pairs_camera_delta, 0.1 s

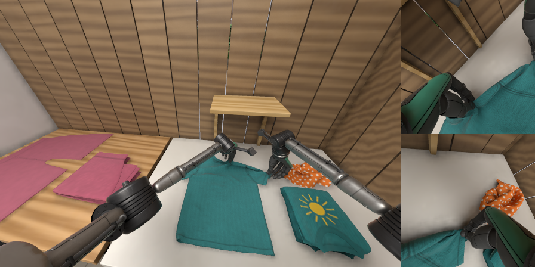R 332 190 642, -29 88 38, 85 6 52, 0, tips 16 51 122, 23 48 125, 7 54 127, -13 46 122, -27 49 109. L 155 132 688, 5 79 61, -41 58 -70, 0, tips 15 -39 125, 21 -53 126, 7 -51 126, -13 -47 122, -28 -49 109. Base. Camera 1341, -2 -84 -54

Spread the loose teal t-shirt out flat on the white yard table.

R: position x=+0 y=+0 z=+0 thumb thumb_x=+4 thumb_y=+29 thumb_z=-18 index index_x=-5 index_y=-21 index_z=-11 middle middle_x=-3 middle_y=-14 middle_z=-8 ring ring_x=+0 ring_y=+0 ring_z=+0 little little_x=+0 little_y=+1 little_z=+0 | L: position x=+2 y=-4 z=+6 rotation rx=+1.0 ry=+1.0 rz=-0.2 thumb thumb_x=+6 thumb_y=-41 thumb_z=-23 index index_x=-2 index_y=+22 index_z=-11 middle middle_x=-2 middle_y=+11 middle_z=-6 ring ring_x=+0 ring_y=-1 ring_z=+0 little little_x=+0 little_y=+0 little_z=+0 | base forward=+0 left=+0 turn_left=+0.0
